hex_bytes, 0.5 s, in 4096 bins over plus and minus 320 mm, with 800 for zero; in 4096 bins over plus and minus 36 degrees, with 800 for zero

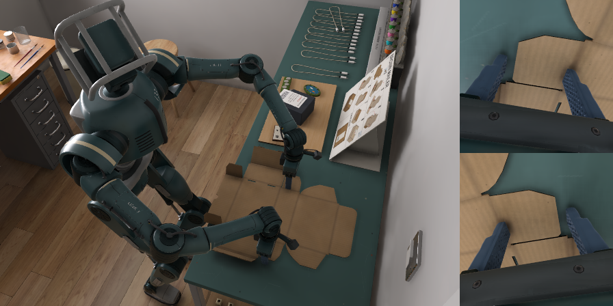R 69 1205 625, 2 100 5, -34 5 -94, 71. L 172 1205 921, -1 100 -5, -33 -5 -94, 70. Base. Camera 1220, -4 75 66, 100 5 0

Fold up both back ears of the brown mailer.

7FC79C7FD8008008005D18018667FD8008008005E7800800800
